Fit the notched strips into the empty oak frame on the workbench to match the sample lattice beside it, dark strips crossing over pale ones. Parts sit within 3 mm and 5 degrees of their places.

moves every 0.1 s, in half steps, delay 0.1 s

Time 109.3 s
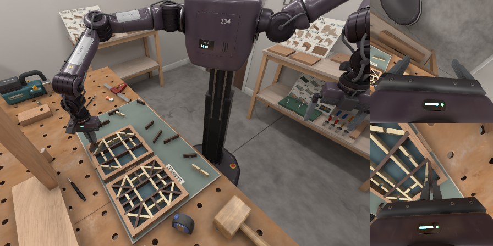C543 R398659391500600500400500492007e414557458 L613606361500600500593500462110e646510425

R569498436500514500500
R567498439500512500500e534502437
R563498440500512500500
R552504450497512500500
R543510463498512499500
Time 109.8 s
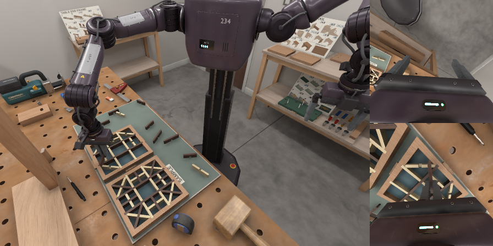C543 R416660373500600500400500505007e422559442 L613606361500600500593500462110e646510425

R527512475500510500500
R517512486500508500500
hold
R502500501
hold
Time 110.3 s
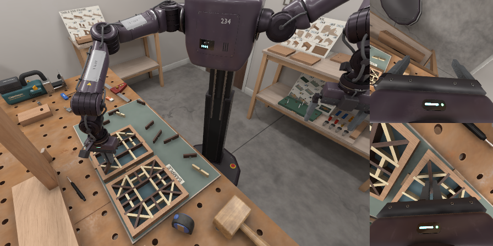C543 R422662368500600500401500512007e426562436 L613606361500600500593500462110e646510425

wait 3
R499500504
hold
hold
R497498503
hold
hold
